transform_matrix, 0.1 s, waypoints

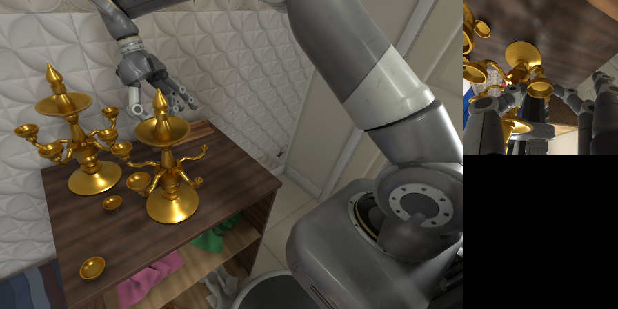R 601 205 233, -37 -15 -92, 35 -94 1, 42, tips 0 -35 175, 30 100 175, 0 31 178, -30 99 175. Base. Camera 57 399 571, 59 -50 -63, -59 -80 8
matrix: 0.861 0.348 -0.372 0.601 0.315 -0.938 -0.148 0.205 -0.400 0.010 -0.916 0.233; gripper: 0.042; thumb: 0.000 -0.035 0.175; index: 0.030 0.100 0.175; middle: 0.000 0.031 0.178; ring: -0.030 0.099 0.175
base: 0.000 0.000 0.000

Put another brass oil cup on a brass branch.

matrix: 0.861 0.348 -0.371 0.601 0.316 -0.937 -0.147 0.206 -0.399 0.010 -0.917 0.228; gripper: 0.029; thumb: 0.000 -0.020 0.171; index: 0.030 0.099 0.175; middle: 0.000 0.009 0.171
base: 0.001 0.000 0.000
